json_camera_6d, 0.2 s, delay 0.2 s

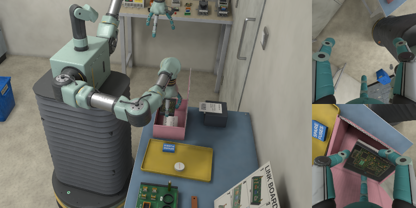R 58 21 1501, -2 79 62, 12 -61 78, 76, tips 0 -45 146, 41 24 146, -40 23 147. L 13 -404 1648, -3 78 62, -28 59 -76, 142, tips 0 82 147, 71 -41 147, -71 -41 147. Base. Camera 1055, 3 -78 -62
{"right": {"position": [0.058, 0.021, 1.501], "rotation": [-0.992, -0.094, 0.081, 0.122, -0.610, 0.783], "gripper": 0.076, "thumb": [0.000, -0.045, 0.146], "index": [0.041, 0.024, 0.146], "middle": [-0.040, 0.023, 0.147]}, "left": {"position": [0.013, -0.404, 1.648], "rotation": [0.960, 0.194, -0.202, -0.279, 0.588, -0.759], "gripper": 0.142, "thumb": [0.000, 0.082, 0.147], "index": [0.071, -0.041, 0.147], "middle": [-0.071, -0.041, 0.147]}, "base": [0.000, 0.000, 0.000]}

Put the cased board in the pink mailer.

{"right": {"position": [0.071, 0.051, 1.520], "rotation": [-0.991, -0.098, 0.088, 0.130, -0.609, 0.783], "gripper": 0.062, "thumb": [0.000, -0.036, 0.145], "index": [0.026, 0.017, 0.143], "middle": [-0.025, 0.017, 0.144]}, "left": {"position": [0.013, -0.404, 1.648], "rotation": [0.960, 0.193, -0.203, -0.278, 0.589, -0.759], "gripper": 0.142, "thumb": [0.000, 0.082, 0.147], "index": [0.071, -0.041, 0.147], "middle": [-0.071, -0.041, 0.147]}, "base": [0.000, 0.000, 0.000]}
